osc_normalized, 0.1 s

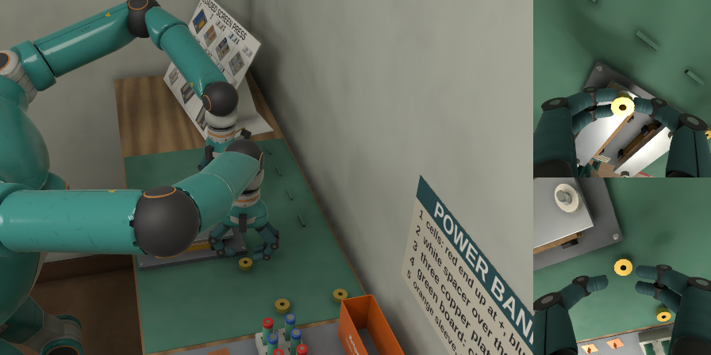R 514 -152 857, 0 0 -100, 96 -26 0, 33, tips 0 -26 129, 12 24 131, -12 24 131. L 511 59 868, -1 0 -100, 50 -87 0, 18, tips 0 21 129, 12 -14 131, -12 -16 131. Base. Camera 331 -1036 1690, 20 79 -58, 97 -24 1

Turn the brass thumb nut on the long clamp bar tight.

[0.000, 0.000, 0.000, 0.000, 0.000, 0.000, 0.48, 0.000, 0.000, 0.000, 0.000, 0.000, 0.000, 0.000, 0.000, 0.000, 0.006, 0.003, 0.000, -0.003, -0.014, -0.352, 0.94, 0.000, 0.000, 0.000, 0.000, 0.000, 0.000, 0.000, 0.000, 0.000, 0.000, 0.000, 0.000]
